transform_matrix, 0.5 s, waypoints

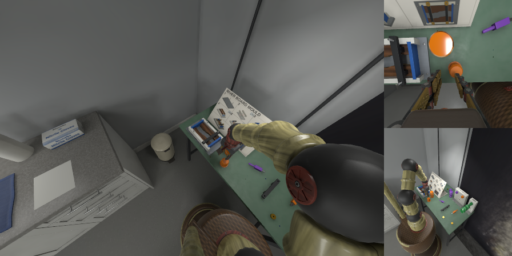R 390 297 110, 1 1 -100, -18 -98 -1, 38. Base. Camera 27 243 878, 41 37 -83, 67 -74 0
matrix: 0.983 -0.182 0.006 0.390 -0.183 -0.983 0.011 0.297 0.004 -0.011 -1.000 0.110; gripper: 0.038
base: 0.000 0.000 0.000

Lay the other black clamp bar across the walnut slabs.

matrix: 0.983 -0.183 0.000 0.376 -0.183 -0.983 0.001 0.138 0.000 -0.001 -1.000 0.109
